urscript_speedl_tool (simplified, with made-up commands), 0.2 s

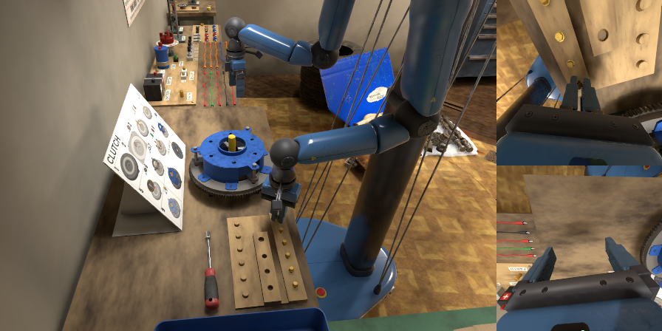R -39 576 1200, 1 100 0, 30 0 -95, 94. L 96 703 647, 0 100 0, -92 0 39, 12. Base. Camera 742, 1 63 78, 100 -1 0

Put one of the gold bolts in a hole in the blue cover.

right: speedl(in_tool([0.000, 0.000, 0.000, 0.00, 0.00, 0.00]), a=5)
right: rq_move(0)
left: speedl(in_tool([0.001, 0.002, -0.076, 0.00, 0.00, 0.00]), a=5)
left: rq_move(254)
set_base([0.000, 0.000, 0.00])
